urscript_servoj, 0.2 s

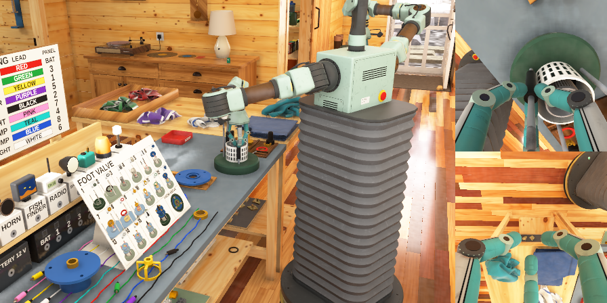R joints -8 116 16 98 -100 113 67, 372 -500 1170, 0 0 -100, 0 100 0, 30, tips 0 -23 146, 20 12 147, -20 12 147. L joints 62 70 -73 132 -137 107 55, 341 320 911, 0 -1 -100, 88 48 -1, 12, tips 0 13 147, 13 -7 146, -13 -7 147. Torso joints 396. Base. Camera -1099 1510 1601, 73 -58 -36, -62 -78 -1
servoj([-0.1431, 2.0304, 0.2720, 1.7077, -1.7480, 1.9656, 1.1715]) # right
rq_move(201) # right
set_thumb([0.000, -0.023, 0.146]) # right
set_index([0.020, 0.012, 0.147]) # right
set_middle([-0.020, 0.012, 0.147]) # right
servoj([1.0864, 1.2290, -1.2728, 2.3104, -2.3898, 1.8756, 0.9647]) # left
rq_move(233) # left
set_thumb([0.000, 0.013, 0.147]) # left
set_index([0.013, -0.007, 0.146]) # left
set_middle([-0.013, -0.007, 0.147]) # left
set_torso([0.396])
set_base([0.000, 0.000, 0.0000])

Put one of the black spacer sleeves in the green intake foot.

set_index([0.019, 0.011, 0.147]) # right
set_middle([-0.019, 0.011, 0.147]) # right
servoj([1.0609, 1.2257, -1.2799, 2.3030, -2.4064, 1.8488, 0.9756]) # left
rq_move(255) # left
set_thumb([0.000, 0.004, 0.142]) # left
set_index([0.004, -0.001, 0.141]) # left
set_middle([-0.002, 0.000, 0.141]) # left
set_base([0.000, 0.000, -0.0001])
